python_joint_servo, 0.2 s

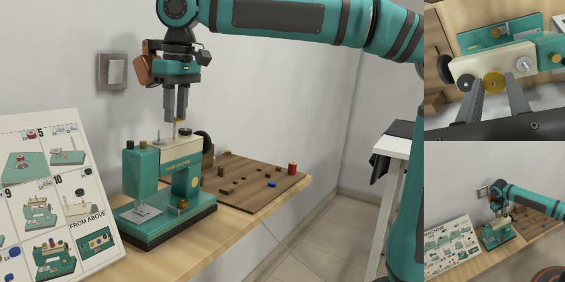R joints -33 -3 92 0 91 28, 532 303 245, 0 0 -100, -9 100 0, 30. Base. Camera -19 846 405, 61 -75 -27, -76 -65 7
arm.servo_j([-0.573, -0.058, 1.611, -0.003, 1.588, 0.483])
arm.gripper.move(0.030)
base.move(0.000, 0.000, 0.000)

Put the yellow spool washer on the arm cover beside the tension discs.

arm.servo_j([-0.573, -0.059, 1.620, -0.003, 1.580, 0.483])
arm.gripper.move(0.021)
